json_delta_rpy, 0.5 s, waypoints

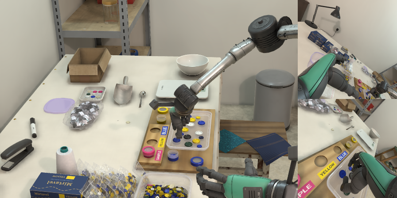R 516 -415 41, 0 2 -100, 13 -99 -2, 20, tips 16 22 106, 17 70 108, 6 43 74, -10 40 65, -22 39 59. L 436 117 274, 22 -96 -19, -97 -23 3, 96, tips 15 12 123, 21 -106 124, 4 -106 125, -13 -107 122, -28 -104 102. Camera 596 999 912, 1 -89 -46, -100 1 -4

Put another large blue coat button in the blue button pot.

{"right": {"position": {"x": -1.3, "y": 1.3, "z": -9.4}, "rotation": {"roll": -0.1, "pitch": 0.0, "yaw": 1.5}, "thumb": {"thumb_x": 0.8, "thumb_y": 0.9, "thumb_z": 0.3}, "index": {"index_x": 0.4, "index_y": 1.7, "index_z": -0.3}, "middle": {"middle_x": 0.0, "middle_y": 0.3, "middle_z": 0.3}, "ring": {"ring_x": 0.3, "ring_y": -0.1, "ring_z": 0.2}, "little": {"little_x": 0.5, "little_y": 0.3, "little_z": 0.8}}, "left": {"position": {"x": -0.2, "y": 0.1, "z": 0.4}}}
